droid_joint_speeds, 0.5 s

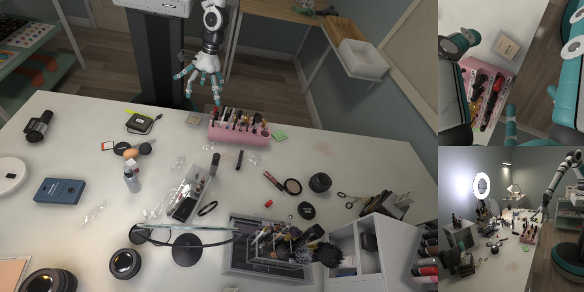R joints -43 37 111 -27 29 -78, 474 314 139, 22 -10 -97, -79 57 -24, 129, tips 0 -73 147, 109 -35 133, 42 58 147, -42 58 147, -110 -36 132. Torso joints 720. Base. Camera 1131 347 661, -60 8 -80, -5 99 14

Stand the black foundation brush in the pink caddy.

[0.53, 0.03, -0.03, 0.21, 0.01, 1.08, 0.41, 0.000, 0.025, 0.000, 0.000, 0.000, 0.000, -0.018, -0.028, 0.000, 0.020, -0.028, 0.000, 0.000, 0.000, 0.000, 0.000, 0.000, 0.000, 0.000]
